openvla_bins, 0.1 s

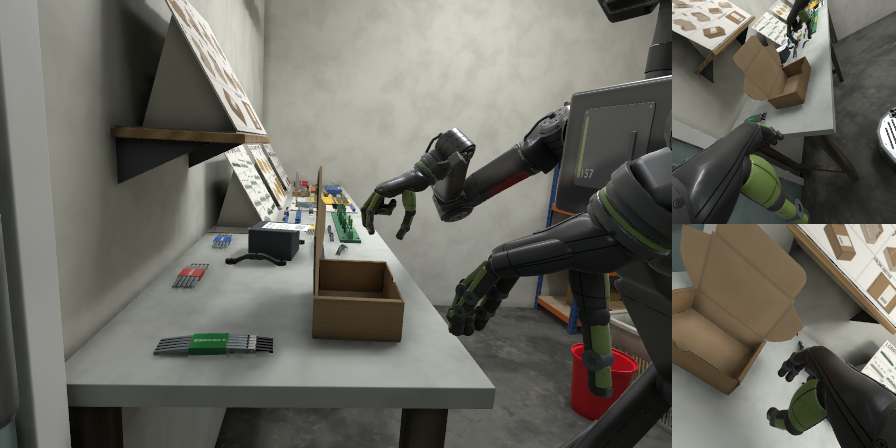R 105 14 884, -20 96 19, -98 -20 -5, 46, tips 15 16 124, 23 77 125, 6 77 125, -10 40 66, -22 39 59. L 176 112 381, -7 97 24, 59 24 -77, 96, tips 15 12 123, 21 -106 124, 4 -106 125, -12 -107 122, -27 -102 104. Base. Camera 1144, 5 -98 -19

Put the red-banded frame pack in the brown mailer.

128 128 128 128 128 128 122 128 128 128 128 128 128 128 128 128 128 128 128 128 128 128 128 128 128 128 128 128 255 128 128 128 128 128 128 128 128 128 128 128 128 128 128 128 128 128 128
